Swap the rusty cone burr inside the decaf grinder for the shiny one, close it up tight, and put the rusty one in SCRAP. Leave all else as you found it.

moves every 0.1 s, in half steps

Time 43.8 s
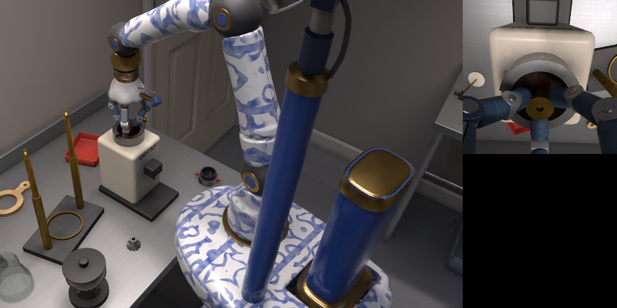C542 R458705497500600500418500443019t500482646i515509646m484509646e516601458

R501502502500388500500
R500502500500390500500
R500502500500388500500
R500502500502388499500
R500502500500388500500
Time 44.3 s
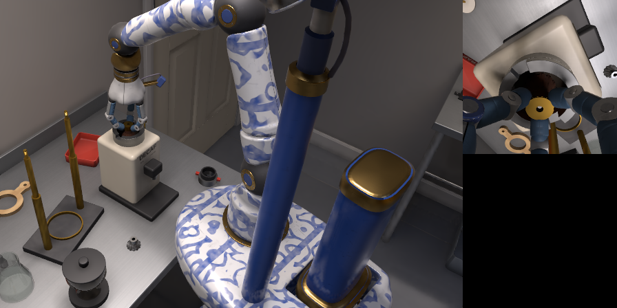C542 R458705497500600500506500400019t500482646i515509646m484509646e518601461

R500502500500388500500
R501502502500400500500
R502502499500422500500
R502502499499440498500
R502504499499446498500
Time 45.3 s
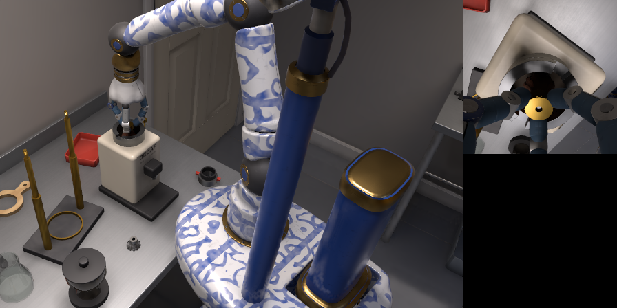C542 R458705497500600500588500453019t500482646i514509646m484508646e523603468

Rt500508496i491493495m511496495
R500504500t500501499i498499499m502499499e502504510
R502504499500506500500t500499500i500501500m499500500e506504513
R502504499500518500500t500499500i501501500m499500500e504504509
R499504498500542500500t500498500i502501500m499501500
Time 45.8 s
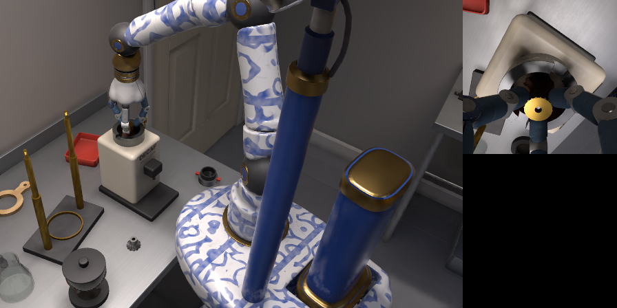C542 R458705497500600500586501448023t500480646i515509646m482509646e524603470

R499502498500576500500t500498500i502501500m498501500
R500498500500598500500t500497500i503502500m497502500
R500498500498606501500t500498500
R500498500498610501500i503502500m499501500
R500500500500610500500t500499500m500501500
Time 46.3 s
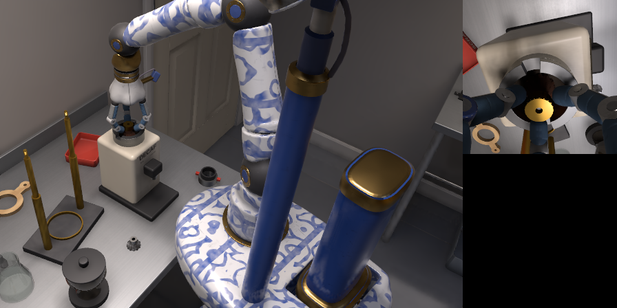C542 R458705497500600499518500402030t500477646i519511646m479511646e522602466

R500500500500610500500i502501500
R500500500500610500500
R500498500500608500500m499501500
R500498500500610500500
R500500500500610500500
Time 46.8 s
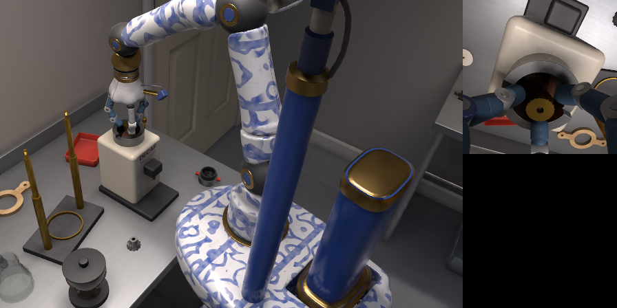C542 R458705497500600500427500432032t500476646i521512646m479512646e519602462

R500500500500610500500
R500500500501610502500
R500498500501610502500
R500498500500608500500
R500500500500608500500
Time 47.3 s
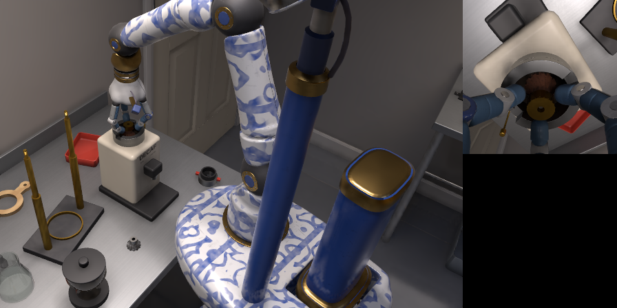C542 R458705497500600500403500524033t500476646i521513646m478512646e517601458

R500500500500612500500
R500498500501612502500
R500498500499608503500
R500500500499608503500
R500500500500608500500
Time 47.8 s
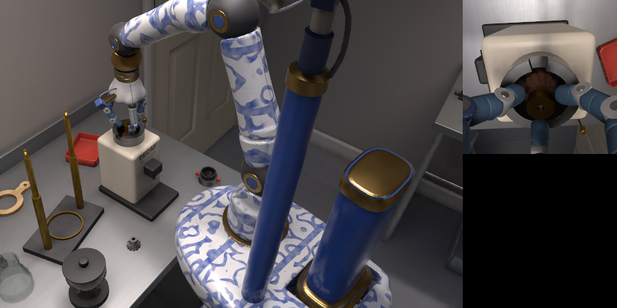C542 R458705497499600500468500595033t500476646i521513646m478512646e515601456

R500500500500610500500
R500500500500612500500
R500500500501610502500
R500500500501610502500
R500498500499608503500
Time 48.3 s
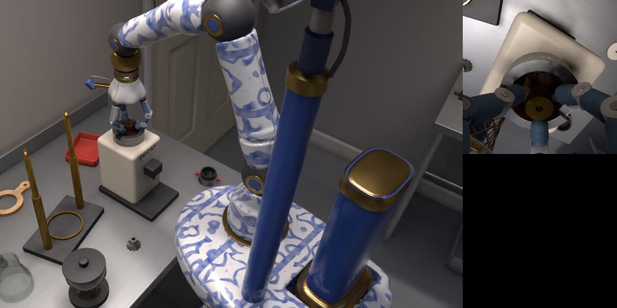C542 R458705497500600500563500578033t500476646i521512646m478512646e513601453

R502498499498610501500
R500500500500610500500
R500500500500610500500
R500500500500610500500
R500498500500600500500
